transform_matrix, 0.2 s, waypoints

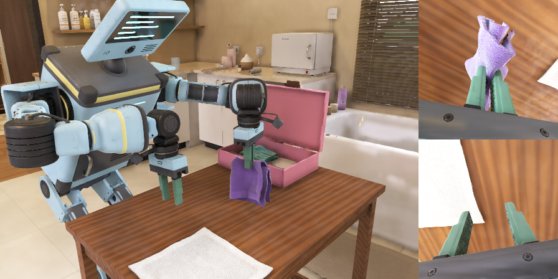R 483 -121 839, 10 -2 -99, -98 16 -10, 46. L 583 118 880, 2 0 -100, 10 -99 0, 8. Base. Camera 1095 -743 1287, -58 75 -31, 80 60 -3
right matrix: -0.162 -0.982 0.101 0.483 -0.987 0.161 -0.021 -0.121 0.004 -0.103 -0.995 0.839; gripper: 0.046
left matrix: 0.995 0.103 0.017 0.583 0.103 -0.995 0.000 0.118 0.017 0.002 -1.000 0.880; gripper: 0.008
base: 0.000 0.000 0.000

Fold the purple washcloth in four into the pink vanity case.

right matrix: -0.162 -0.982 0.101 0.483 -0.987 0.161 -0.021 -0.121 0.005 -0.103 -0.995 0.839
left matrix: 0.960 0.273 0.063 0.604 0.274 -0.962 -0.009 0.159 0.058 0.026 -0.998 0.891; gripper: 0.005
base: 0.000 0.001 0.001
